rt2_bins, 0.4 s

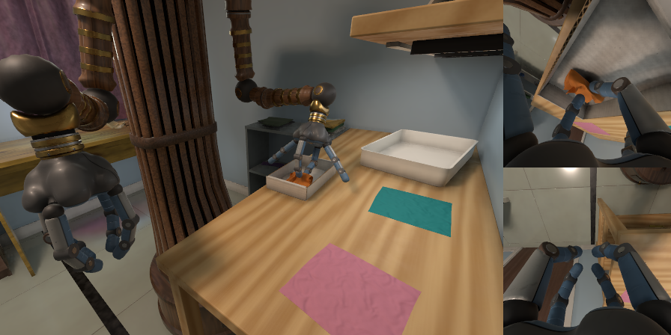R 411 -485 888, 18 0 -98, 68 72 12, 33, tips 0 -26 179, 26 0 179, 0 26 178, -26 0 179. L 465 117 834, 2 -47 -88, 4 88 -47, 20, tips 0 19 178, 146 0 158, 0 -20 179, -146 0 158. Base. Camera 825 -540 1178, -62 68 -40, 75 66 -4

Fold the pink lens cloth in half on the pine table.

0 128 128 128 128 128 128 212 128 128 128 128 128 128 128 128 128 128 128 128 127 141 130 128 128 128 229 128 128 128 128 128 128 128 128 128 128 128 128 128 128 128
